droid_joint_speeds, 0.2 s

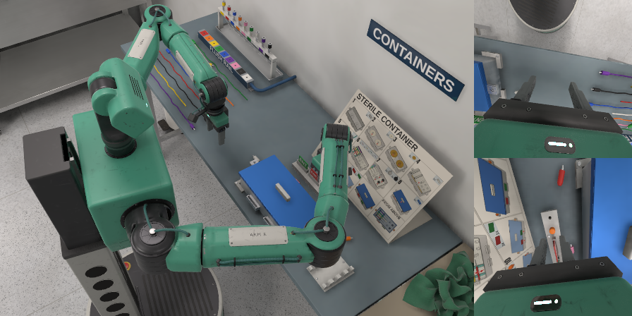R joints 89 20 -92 80 89 -88 -42, 659 -57 86, 0 0 -100, -98 -21 0, 27. L joints 102 60 -104 141 -88 84 -89, 372 233 107, 0 0 -100, -21 98 0, 70. Torso joints 607. Base. Camera 83 -794 1274, 21 60 -77, 94 -34 0

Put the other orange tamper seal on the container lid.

[-0.02, -0.03, 0.00, -0.03, -0.01, 0.01, 0.00, 0.75, 0.00, 0.01, 0.00, 0.00, 0.00, 0.00, -0.01, 0.37, 0.000, 0.000, 0.000, 0.00]
